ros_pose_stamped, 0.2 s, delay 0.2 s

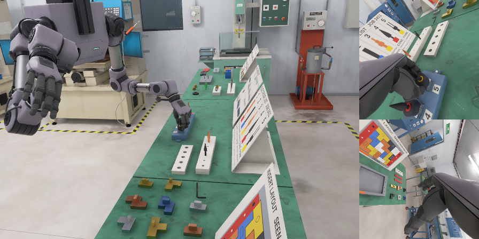R 483 -505 443, 2 -57 -82, 95 -23 19, 96, tips 15 -12 123, 26 105 124, 5 106 125, -16 106 122, -40 102 103. L 366 297 62, 1 1 -100, -94 33 0, 20, tips 12 -31 123, 22 -70 126, 5 -62 124, -12 -42 56, -28 -40 51. Base. Camera 1120 -871 666, -51 78 -38, 85 53 -6
right_pose: {position: {x: 0.4835, y: -0.5047, z: 0.4428}, orientation: {x: 0.765, y: 0.569, z: -0.169, w: 0.249}}
right_gripper: {position: 0.0960}
right_thumb: {thumb_x: 0.0150, thumb_y: -0.0120, thumb_z: 0.1231}
right_index: {index_x: 0.0259, index_y: 0.1054, index_z: 0.1244}
right_middle: {middle_x: 0.0050, middle_y: 0.1062, middle_z: 0.1253}
right_ring: {ring_x: -0.0161, ring_y: 0.1062, ring_z: 0.1217}
right_little: {little_x: -0.0397, little_y: 0.1020, little_z: 0.1032}
left_pose: {position: {x: 0.3657, y: 0.2968, z: 0.0622}, orientation: {x: -0.579, y: 0.815, z: 0.004, w: 0.007}}
left_gripper: {position: 0.0202}
left_thumb: {thumb_x: 0.0118, thumb_y: -0.0308, thumb_z: 0.1230}
left_index: {index_x: 0.0225, index_y: -0.0695, index_z: 0.1255}
left_middle: {middle_x: 0.0050, middle_y: -0.0623, middle_z: 0.1237}
left_ring: {ring_x: -0.0117, ring_y: -0.0419, ring_z: 0.0562}
left_little: {little_x: -0.0277, little_y: -0.0400, little_z: 0.0513}
base: {forward: 0.0000, left: 0.0000, turn_left: 0.000}

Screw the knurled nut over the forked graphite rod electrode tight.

right_pose: {position: {x: 0.4827, y: -0.5058, z: 0.4431}, orientation: {x: 0.765, y: 0.569, z: -0.170, w: 0.250}}
left_pose: {position: {x: 0.3637, y: 0.2930, z: 0.0612}, orientation: {x: -0.560, y: 0.828, z: 0.001, w: 0.002}}
left_gripper: {position: 0.0004}
left_thumb: {thumb_x: 0.0154, thumb_y: -0.0586, thumb_z: 0.1117}
left_index: {index_x: 0.0205, index_y: -0.0485, index_z: 0.1185}
left_middle: {middle_x: 0.0050, middle_y: -0.0543, middle_z: 0.1197}
left_ring: {ring_x: -0.0117, ring_y: -0.0429, ring_z: 0.0552}
left_little: {little_x: -0.0275, little_y: -0.0400, little_z: 0.0512}
base: {forward: -0.0002, left: -0.0001, turn_left: 0.000}
